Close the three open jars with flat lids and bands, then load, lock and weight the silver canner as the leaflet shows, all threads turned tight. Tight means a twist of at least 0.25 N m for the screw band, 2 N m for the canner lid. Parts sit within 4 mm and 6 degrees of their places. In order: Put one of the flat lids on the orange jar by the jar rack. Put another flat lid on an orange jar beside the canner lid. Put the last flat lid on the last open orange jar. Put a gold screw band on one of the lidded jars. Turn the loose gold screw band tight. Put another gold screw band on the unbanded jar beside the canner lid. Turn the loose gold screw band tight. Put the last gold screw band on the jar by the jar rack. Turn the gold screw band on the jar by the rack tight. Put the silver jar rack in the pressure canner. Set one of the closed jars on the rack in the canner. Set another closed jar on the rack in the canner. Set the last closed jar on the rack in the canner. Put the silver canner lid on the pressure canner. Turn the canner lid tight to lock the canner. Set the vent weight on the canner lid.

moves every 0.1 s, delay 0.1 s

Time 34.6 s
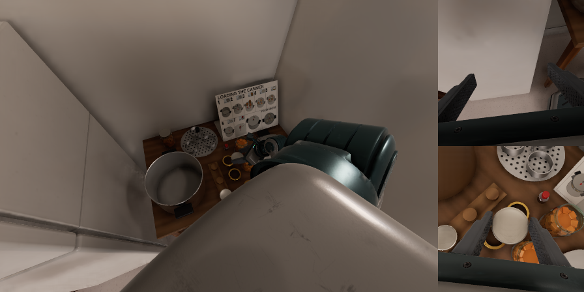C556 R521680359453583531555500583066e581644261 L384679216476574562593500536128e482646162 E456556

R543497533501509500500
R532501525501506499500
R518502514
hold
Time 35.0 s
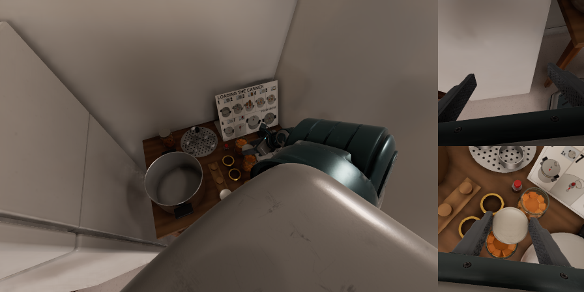C556 R535679370456583535563500578066e586643266 L384679216476574562593500536128e482646161 E456556

hold
hold
hold
hold
R496502508
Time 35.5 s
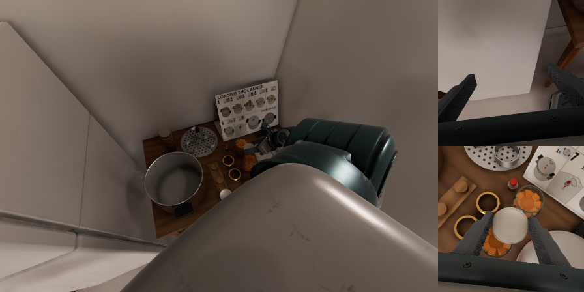C556 R536679371457583536563499577066e587642268 L384679216476574562593500536128e482646162 E456556

R493505517
R489508527
R488510532
R487509534
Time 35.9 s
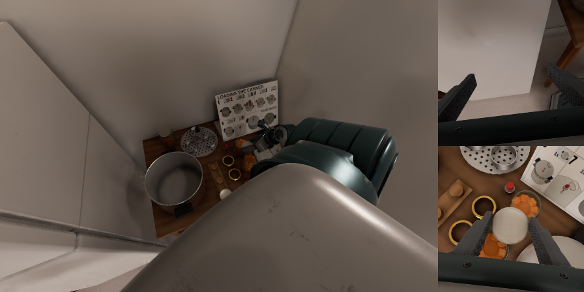C556 R534681377457583536563500577066e585644272 L384679216476574562593500536128e482646162 E456556

R486509533
R488509528
R491510522
R494510513
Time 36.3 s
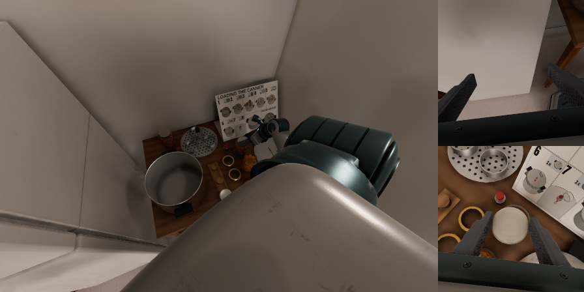C556 R530684388457583535563500577066e580646283 L384679216476574562593500536128e482646161 E456556

R497510506
hold
R500503499500501500515
R500500499e503499500
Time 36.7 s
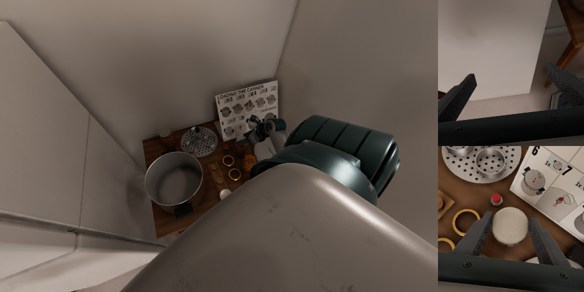C556 R528687390457583536563500577068e578647286 L384679216476574562593500536128e482646161 E456556

Re503499500
hold
hold
hold
hold
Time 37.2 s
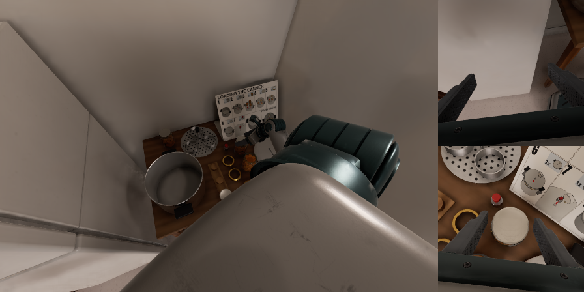C556 R528687390457583536564500577081e579647286 L384679216476574562593500536128e482646161 E456556

hold
R500499499
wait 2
R499486496500498500500
R497474489500495500500
R492466471500490499500
R485468451499485498500
R480476434499482498500
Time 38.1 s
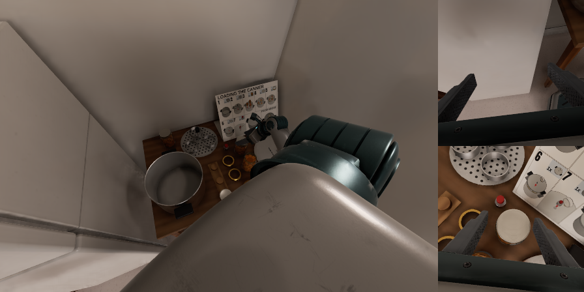C556 R528681387456583534560499580081e582645285 L384679216476575562593500536128e482646161 E456556

R477485426499481499500e520490466
R477494422499481500500
R477500422498481501500
R476506422498481501500
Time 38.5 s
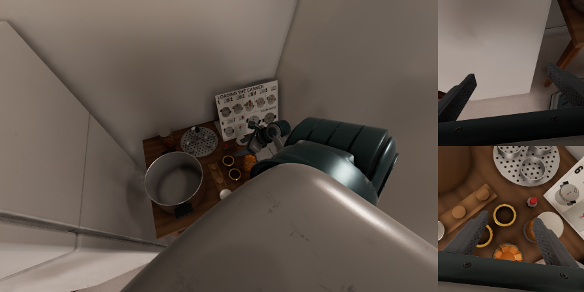C556 R521675364452585524543499591081e588642275 L384679216476574562593500536128e482646162 E456556

R476511424499481501500
R477519425499481502500
R479526428500481502500
R481536435500482502500
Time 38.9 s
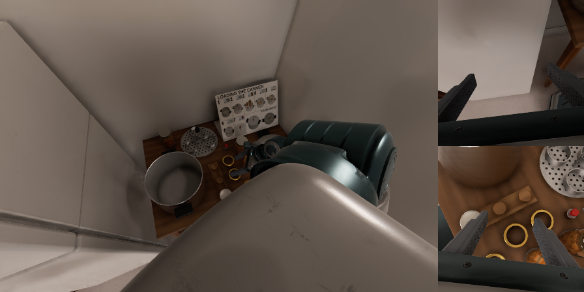C556 R512679336447584511519500598081e591638255 L384679216476574562593500536128e482646162 E456556

R484544445500484502500
R489545462499488502500
R494539478499492501500
R497524491500496501500
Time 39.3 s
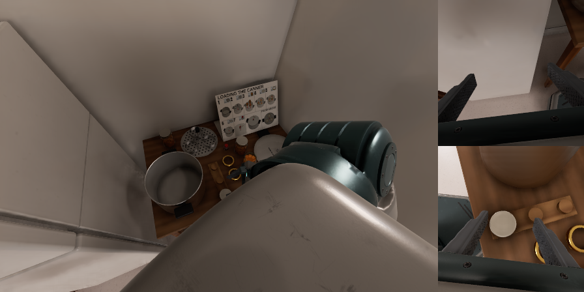C556 R508692319445583502503500600081e591635247 L384679216476574562593500536128e482646162 E456556

R499512497
hold
hold
hold
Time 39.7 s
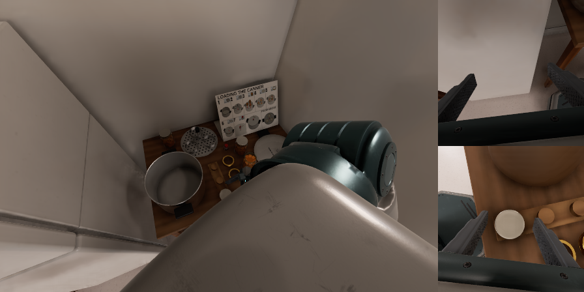C556 R507698317444583500499500600081e591635246 L384679216476574562593500536128e482646162 E456556

hold
hold
hold
R499500501
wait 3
R498508501
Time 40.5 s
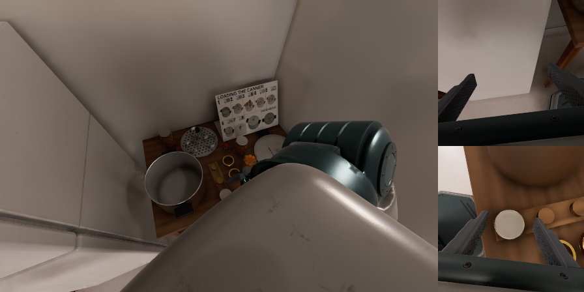C556 R507698317444583500499500600081e590635246 L384679216476574562593500536128e482646162 E456556

R496517501
R494525501
R494528500
R494525500
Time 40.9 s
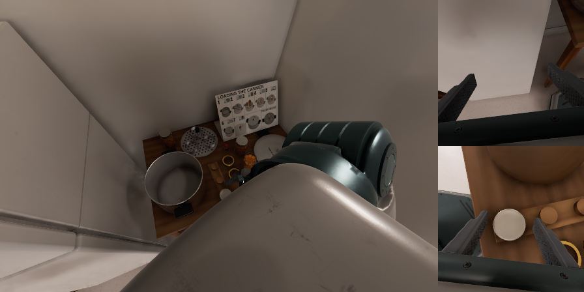C556 R505704318444583500500500600081e589636247 L384679216476574562593500536128e482646162 E456556

R495521500
R497513500
R498507500
hold
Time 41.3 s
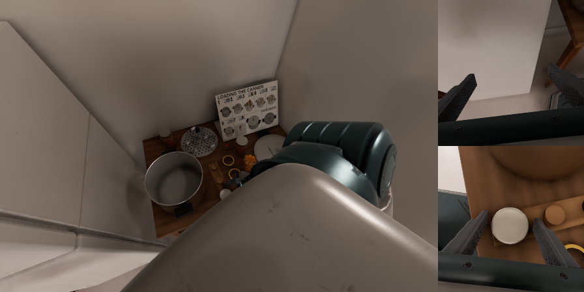C556 R504711317444583500499500600081e586638247 L384679216476574562593500536128e482646162 E456556

hold
hold
R500499500500500500496
hold
R500500500500500500496
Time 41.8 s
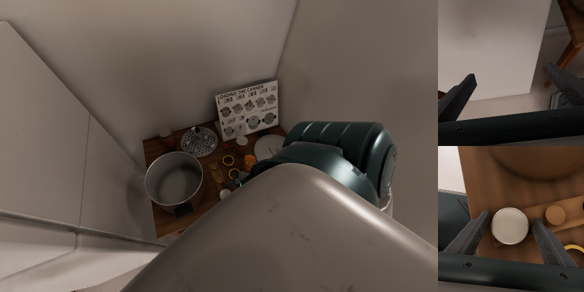C556 R504711317444583500499500600077e585638247 L384679216476574562593500536128e482646162 E456556

hold
R500500500500500500496
hold
R500499500500500500496
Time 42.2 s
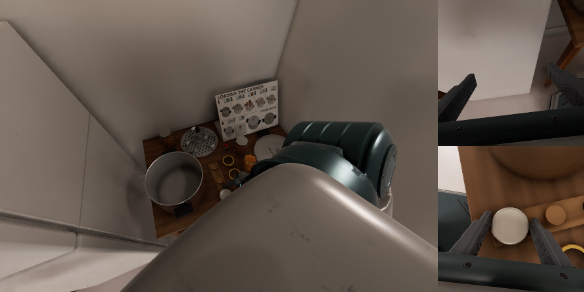C556 R504711317444583500499500600070e585638247 L384679216476574562593500536128e482646162 E456556

hold
R500500500500500500496
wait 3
R501486501500501500500
R503471503500503500506
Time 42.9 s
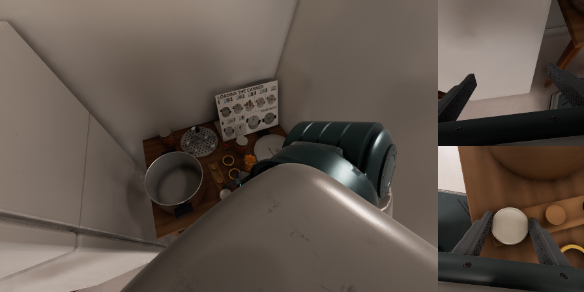C556 R504711317444583500499500600066e585638247 L384679216476574562593500536128e482646162 E456556

R511453508500509500500
R522444514500515500500e511487485
R535442522500521500500
R545447528500525500500
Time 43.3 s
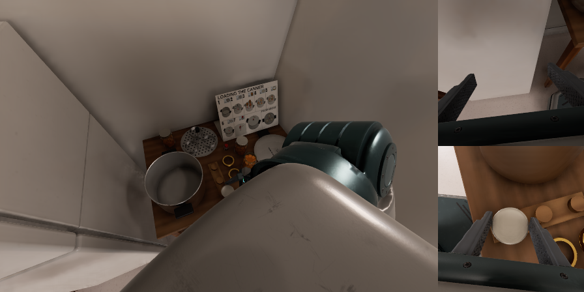C556 R507698320444583505508500600066e588636244 L384679216476574562593500536128e482646162 E456556

R554456534500528500500
R560464537500529500500
R564474539500529500500
R564482538500527500500
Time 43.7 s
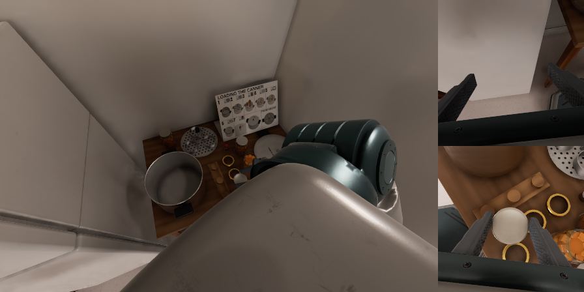C556 R524682330448583521537500593066e591631238 L384679216476574562593500536128e482646162 E456556

R555493532500522500500
R542500525501516499500
R525502515501509499500
hold
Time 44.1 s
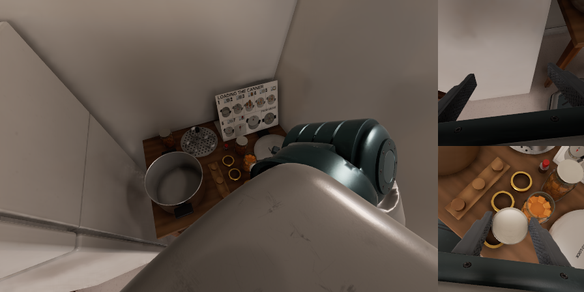C556 R542678341455583534561501579066e593629237 L384679216476574562593500536128e482646162 E456556

hold
R501500501
hold
hold
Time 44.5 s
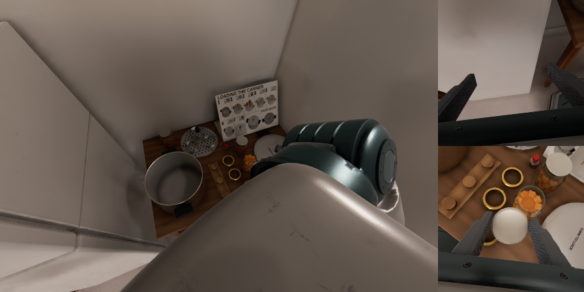C556 R546679343457583536564500577066e593630237 L384679216476574562593500536128e482646162 E456556

R496502509
R492505518
R489508528
R487510533
